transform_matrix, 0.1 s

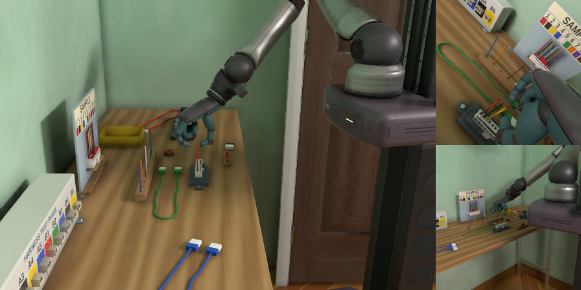R 471 -142 90, 8 7 -99, 99 8 8, 15, tips 17 26 107, 17 67 108, 7 44 68, -10 42 61, -21 40 54. Base. Camera 689 1033 548, -22 -91 -35, -97 23 1
matrix: -0.083 0.994 0.077 0.471 0.995 0.078 0.066 -0.142 0.060 0.082 -0.995 0.090; gripper: 0.015; thumb: 0.017 0.026 0.107; index: 0.017 0.067 0.108; middle: 0.007 0.044 0.068; ring: -0.010 0.042 0.061; little: -0.021 0.040 0.054
base: 0.000 0.000 0.000

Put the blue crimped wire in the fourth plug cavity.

matrix: -0.082 0.995 0.055 0.511 0.995 0.079 0.054 -0.118 0.049 0.060 -0.997 0.116; gripper: 0.014; thumb: 0.017 0.027 0.106; middle: 0.006 0.043 0.073; ring: -0.010 0.041 0.066; little: -0.021 0.040 0.058
